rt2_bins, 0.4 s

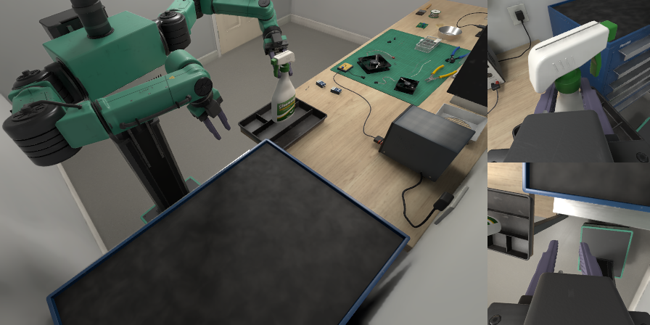R 358 99 243, 5 26 -97, -5 -96 -26, 30. L 329 435 251, 74 -51 -43, -57 -82 0, 31. Camera 812 -232 752, -48 43 -76, 73 68 -9

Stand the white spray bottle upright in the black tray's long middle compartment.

0 128 128 128 128 128 128 161 129 128 99 128 128 130 255
